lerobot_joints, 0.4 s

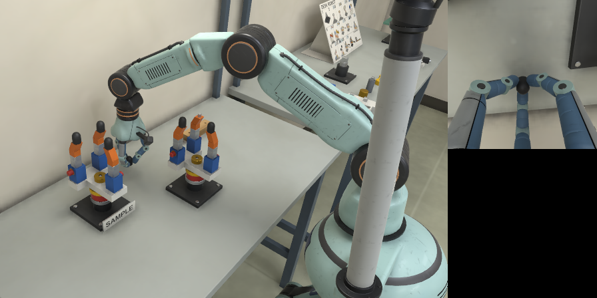R joints -14 49 65 -3 57 -37, 597 155 856, 0 0 -100, 61 79 0, 14, tips 0 -14 146, 14 8 146, -13 8 146. Torso joints 253. Base. Camera -138 848 1609, 43 -70 -57, -81 -58 11
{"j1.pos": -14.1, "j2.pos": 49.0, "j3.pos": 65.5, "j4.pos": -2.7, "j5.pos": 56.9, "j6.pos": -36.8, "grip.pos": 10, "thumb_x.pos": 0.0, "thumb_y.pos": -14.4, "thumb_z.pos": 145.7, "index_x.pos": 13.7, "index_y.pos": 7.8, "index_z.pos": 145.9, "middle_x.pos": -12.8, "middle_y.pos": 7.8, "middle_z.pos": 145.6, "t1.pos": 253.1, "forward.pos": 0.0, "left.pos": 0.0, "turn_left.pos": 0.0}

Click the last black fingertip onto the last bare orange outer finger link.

{"j1.pos": -13.4, "j2.pos": 37.7, "j3.pos": 70.9, "j4.pos": -2.5, "j5.pos": 62.6, "j6.pos": -36.2, "grip.pos": 0, "thumb_x.pos": 0.0, "thumb_y.pos": 1.8, "thumb_z.pos": 137.1, "index_x.pos": -6.5, "index_y.pos": -3.8, "index_z.pos": 132.4, "middle_x.pos": 7.0, "middle_y.pos": -4.2, "middle_z.pos": 132.3, "t1.pos": 253.1, "forward.pos": 0.0, "left.pos": 0.1, "turn_left.pos": 0.0}
